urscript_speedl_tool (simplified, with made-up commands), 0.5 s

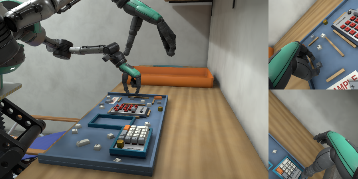R 38 67 638, 0 100 0, 100 0 5, 96, tips 15 -12 123, 21 106 124, 4 106 125, -13 107 122, -28 104 102. L -12 299 1041, 0 100 0, -95 0 31, 13, tips 15 -27 124, 15 -67 125, 7 -43 74, -10 -40 66, -21 -39 59. Base. Camera 347, 0 27 96, 100 1 0

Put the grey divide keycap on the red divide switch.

right: speedl(in_tool([0.000, 0.000, 0.000, 0.00, 0.00, 0.00]), a=5)
right: rq_move(0)
right: set_thumb([0.000, 0.000, 0.000])
right: set_index([0.000, 0.000, 0.000])
right: set_middle([0.000, 0.000, 0.000])
right: set_ring([0.000, 0.000, 0.000])
right: set_little([0.000, 0.000, 0.000])
left: speedl(in_tool([0.001, -0.001, 0.035, 0.00, 0.00, 0.00]), a=5)
left: rq_move(235)
left: set_thumb([0.000, -0.010, 0.000])
left: set_index([0.000, 0.009, 0.000])
left: set_middle([0.000, 0.000, 0.000])
left: set_ring([0.000, 0.000, 0.000])
left: set_little([0.000, 0.000, 0.000])
set_base([0.000, 0.000, 0.000])
